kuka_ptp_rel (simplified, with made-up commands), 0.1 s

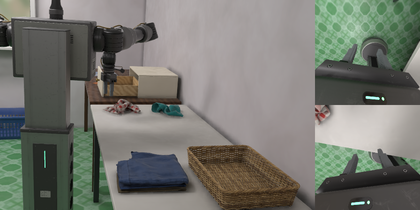R joints 98 31 -114 123 -70 -5 54, 424 -215 191, 0 0 -100, -81 -59 1, 58. L joints 99 32 -115 117 -68 -2 -9, 456 227 191, -1 0 -100, -2 -100 0, 58. Torso joints 802. Base. Camera -1694 -421 666, 97 -4 -24, -3 -100 6

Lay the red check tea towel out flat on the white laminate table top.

R: PTP_REL {A1 0.05, A2 0.01, A3 0.01, A4 0.25, A5 -0.04, A6 -0.08, A7 0.24}
L: PTP_REL {A1 0.05, A2 0.06, A3 0.02, A4 0.26, A5 -0.03, A6 -0.09, A7 0.19}
SET_base({forward 29.9, left 0.0, turn_left 0.03})
